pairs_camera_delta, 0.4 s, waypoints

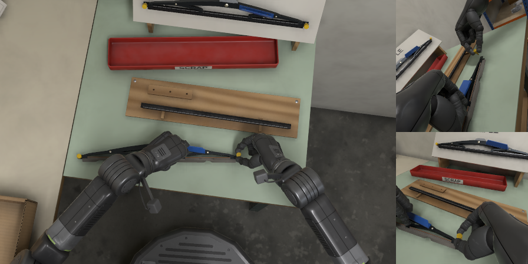R 106 56 1250, -58 19 79, 0 -97 24, 0, tips 15 35 124, 16 56 125, 7 45 63, -10 42 56, -22 42 51. L -45 62 1267, 19 10 98, -79 60 10, 0, tips 21 -44 80, 16 -53 126, 6 -43 74, -10 -41 66, -23 -38 60. Base. Camera 1272, 0 -24 -97

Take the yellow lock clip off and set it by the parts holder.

R: position x=-36 y=-47 z=-3 rotation rx=+0.0 ry=+0.0 rz=+0.0 grip=-1 thumb thumb_x=+3 thumb_y=+20 thumb_z=-8 index index_x=+4 index_y=-20 index_z=-9 middle middle_x=+0 middle_y=-1 middle_z=+1 ring ring_x=+0 ring_y=-1 ring_z=+1 little little_x=+0 little_y=+0 little_z=+0 | L: position x=-49 y=-3 z=-16 rotation rx=+0.1 ry=+1.7 rz=+5.2 thumb thumb_x=+0 thumb_y=-1 thumb_z=+0 index index_x=+1 index_y=+4 index_z=-1 middle middle_x=+0 middle_y=+0 middle_z=+0 ring ring_x=+0 ring_y=+0 ring_z=+0 little little_x=+0 little_y=+0 little_z=+1 | base forward=+0 left=+0 turn_left=+0.0
